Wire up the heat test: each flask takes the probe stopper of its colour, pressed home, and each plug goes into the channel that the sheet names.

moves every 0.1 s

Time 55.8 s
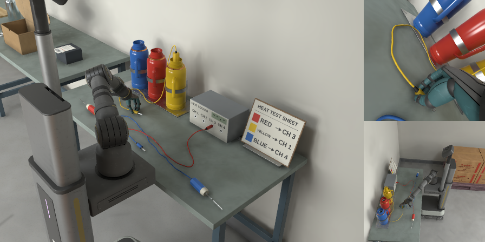C532 R442766702509599494556500583010t513528605i518550606m503551605e421677615

R501500498
R502492497500499500500
R503483496501498500500
R507473493505494499500
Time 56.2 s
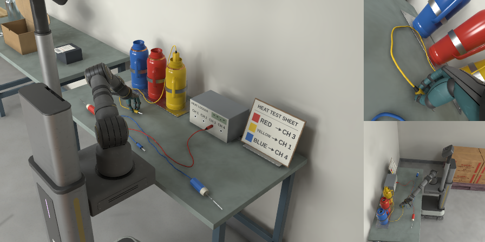C532 R442763702509600495555499584009t513528604i518550606m503550605e421676614

R511469489508489499500
R516469483511484498500
R520472478512481497500
R525476474513479496500
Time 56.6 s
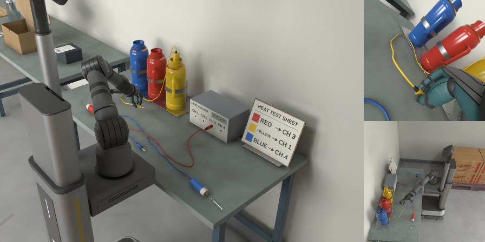C532 R447754697511599508540488591009t513528604i518550606m503550605e420665608

R528480471512478495500
R531484468511478494500
R533487467509478493500
R535491466508478492500
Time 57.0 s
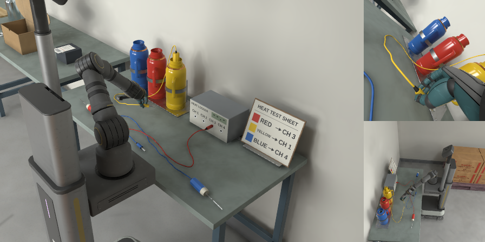C532 R457749688514596523516475595009t513528604i518550606m503550605e417660602

R536493467506477491500
R538496467503477490500
R539498467500477490500
R540501468497477491500e524500509
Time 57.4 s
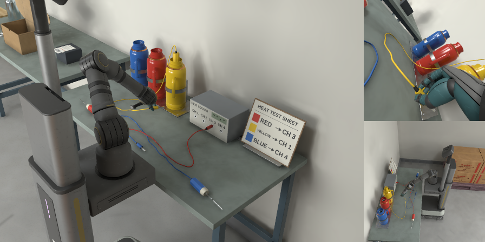C532 R469748678518594530489472595009t513528604i518550606m503550605e421658602

R540502469495477492500e525504512
R540504470492477493500
R539505471490477494500
R540507473488477496500
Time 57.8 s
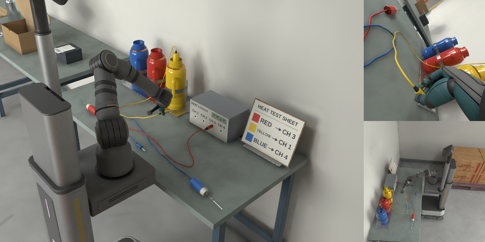C532 R481749669518594527463481591009t513528604i518550606m503550605e429659606

R540507475487478498500
R541509478486479500500e534523519
R540509481486479501500
R539511486486479503500
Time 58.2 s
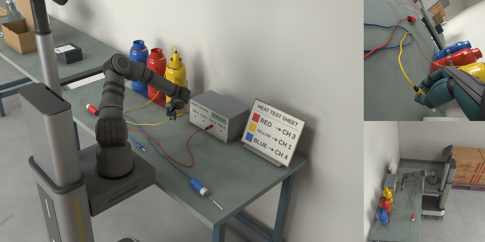C532 R492751663515597519445492583009t513528604i518550606m503550605e440665612

R538511491487481504500
R533511496490485504500
R526510500493490503500
R517506501
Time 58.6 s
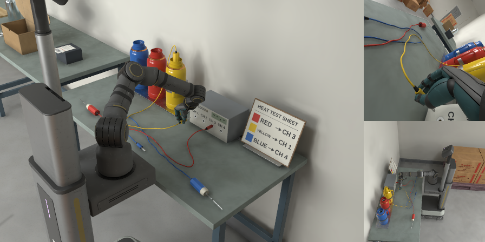C532 R503755661508599508430500572009t513528604i518550606m503550605e452675616

R509503501
R504501500500499500500
R501500500
hold
hold
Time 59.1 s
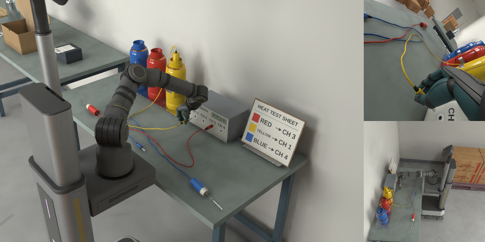C532 R504756661508599508429500571009t513528604i518550606m503550605e455677616

hold
R504499504501502499500
R507498507501504499500
R510498510501505499500
R511498510501504499500
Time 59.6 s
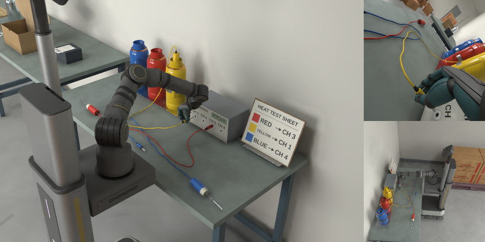C532 R506756663509599508432500573009t513528604i518550606m503550605e455677616

R510499509
R509499508501501499500
R507500505
hold
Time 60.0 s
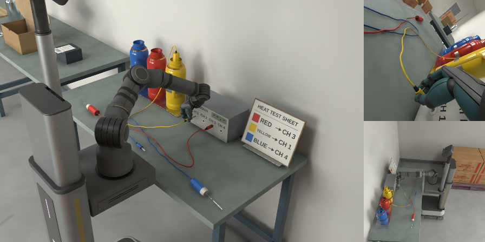C532 R509756666510599509433500574009t513528604i518550606m503550605e457679616

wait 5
R500499499
hold
hold
hold
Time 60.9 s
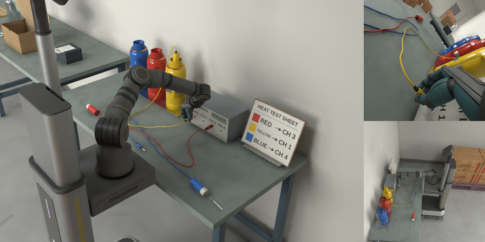C532 R509756666510599509433500574009t513528604i518550606m503550605e458679616

hold
hold
hold
hold
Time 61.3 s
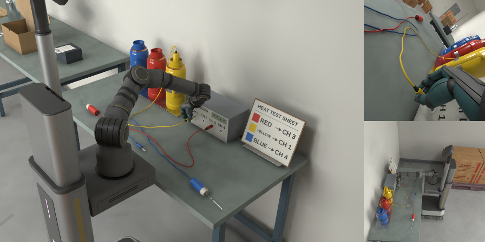C532 R509756666510599509433500574009t513528604i518550606m503550605e458679616

R504500501t504530485i498478490m501491496
R507500504t506539476i498472485m501487494
R509500506500498500500i498472484
R510499507500497500500i497471484m500486494
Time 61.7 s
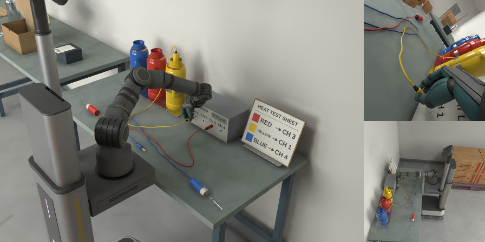C532 R510756667510599509432500574008t513529604i518550606m504550605e459680616

R511499507500496500500t505539476
R510499505
R510500504500497500500
R510500504
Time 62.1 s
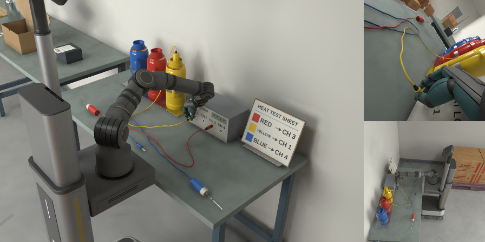C532 R512755668509599509430500571008t514530604i518550606m502550605e462683616

R509500504
R506499504501501500500
R505500504501502499500
R505500504500503499500
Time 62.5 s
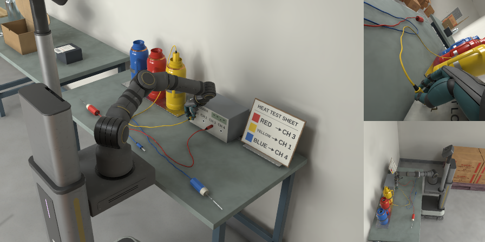C532 R513755669509599509430500571008t514530604i518550606m502550605e464684615

R506501504
R507501504500501500500
R508500504t503538476i498470483m502486493
R509500504
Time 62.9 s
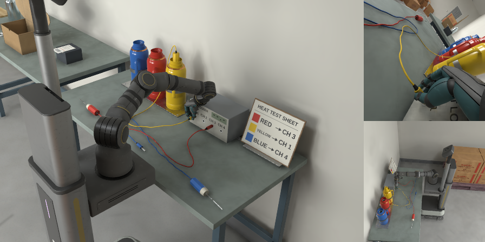C532 R514755670509599509430500571008t515530604i518550606m502550605e465685615

R509501505t504538475
R508501505
R504501503501503499500
R500501500501504499500
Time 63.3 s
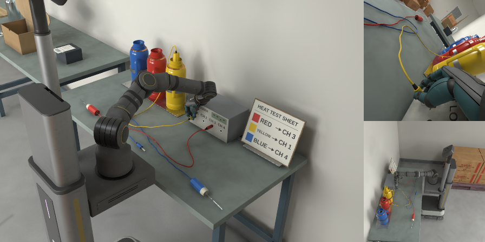C532 R514755670509599509430500572008t517530604i518550606m502550605e465685615

hold
R500501500
hold
hold
hold
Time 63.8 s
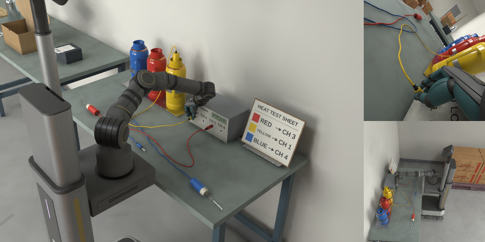C532 R514755670509599509432500573008t515530604i518550606m501550605e463683615

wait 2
Re508491494
Re514483488
Re519479483
Re521480481
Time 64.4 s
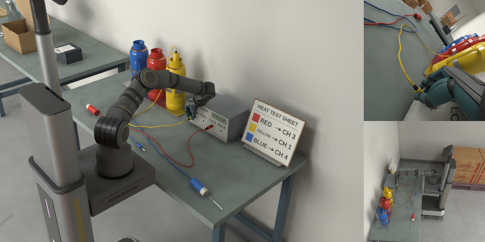C532 R514755670509599509432500573008t515530604i518550606m501550605e466679613

Re522483480
Re523486479
Re523488478
Rt505539475i498471483e523491478
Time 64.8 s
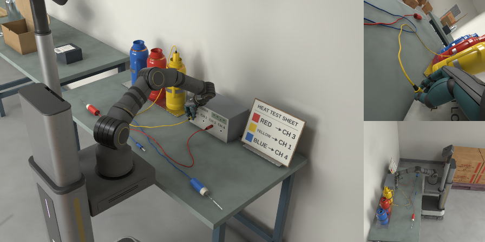C532 R513755670509599509432500573008t515530604i518550606m501550605e473674606

Rt503526488i499481492m502492496e520494481
Rt500505499i500497499m500498500
Rt500499500i499501500m500501500
Rt499499500i499501500m499501500
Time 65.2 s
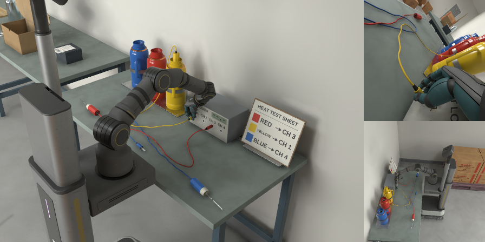C532 R514755670509599509432500573011t515528605i518551606m502551606e478673602

Rt500499499i499502499m500502499
Rt499499500i500502500m500502500
Rt499494500i500507500m500507500
Rt498487500i500511500m501512500
